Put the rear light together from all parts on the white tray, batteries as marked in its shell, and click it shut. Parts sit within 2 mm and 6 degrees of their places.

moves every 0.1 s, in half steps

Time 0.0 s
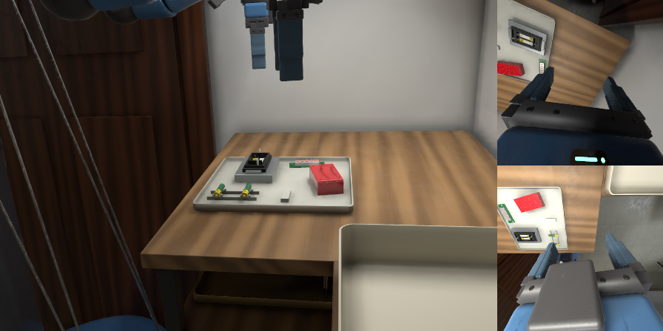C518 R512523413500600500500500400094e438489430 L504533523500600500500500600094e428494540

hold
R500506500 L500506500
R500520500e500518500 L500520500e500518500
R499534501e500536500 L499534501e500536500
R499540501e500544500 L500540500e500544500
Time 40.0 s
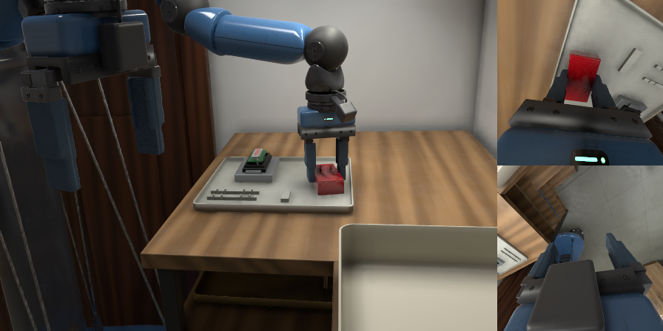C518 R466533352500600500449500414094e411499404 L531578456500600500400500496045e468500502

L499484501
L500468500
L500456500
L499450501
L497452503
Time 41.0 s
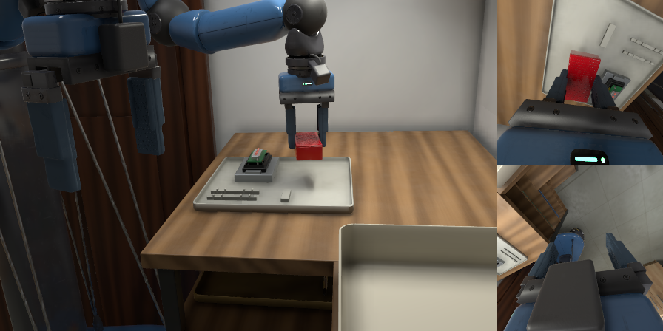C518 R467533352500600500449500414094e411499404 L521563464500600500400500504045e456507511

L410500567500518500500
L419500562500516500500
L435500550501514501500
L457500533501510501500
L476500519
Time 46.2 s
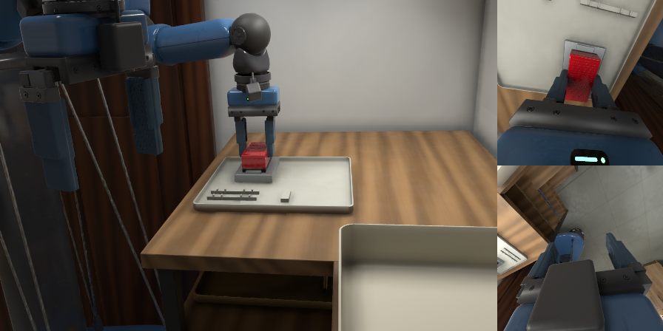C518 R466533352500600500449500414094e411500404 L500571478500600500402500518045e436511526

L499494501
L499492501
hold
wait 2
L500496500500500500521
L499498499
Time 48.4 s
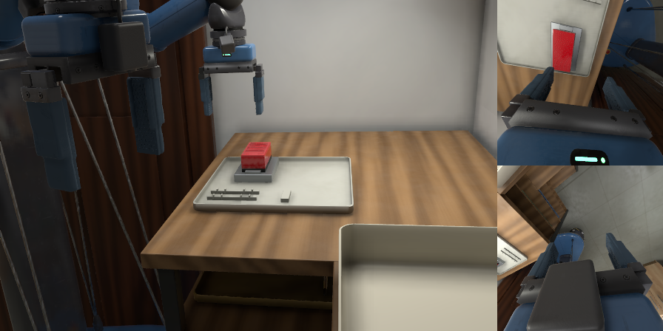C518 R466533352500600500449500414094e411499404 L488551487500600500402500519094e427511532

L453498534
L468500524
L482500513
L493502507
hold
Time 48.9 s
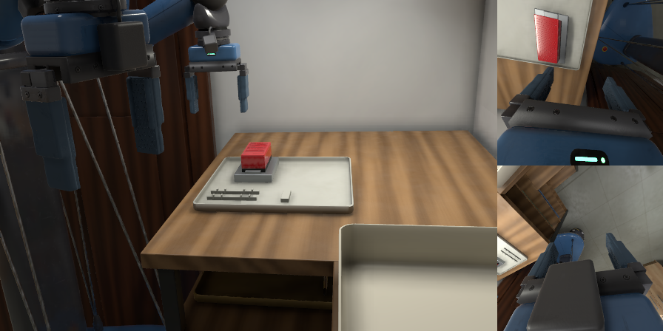C518 R466533352500600500449500414094e411499404 L482551492500600500402500519094e419509538

L500500500
hold
hold
hold
hold
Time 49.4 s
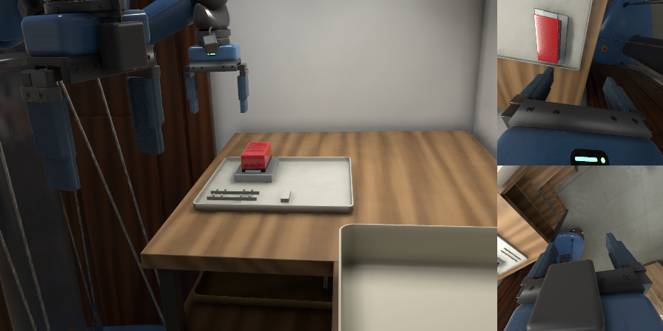C518 R466533352500600500449500414094e411499404 L482551492500600500402500519094e419509538

hold
hold
hold
hold
hold
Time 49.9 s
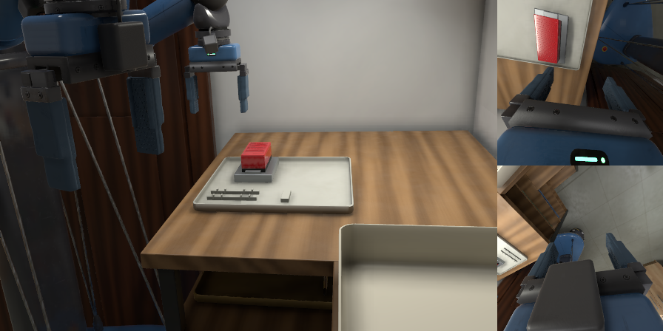C518 R466533352500600500449500414094e411499404 L482551492500600500402500519094e419509538

done
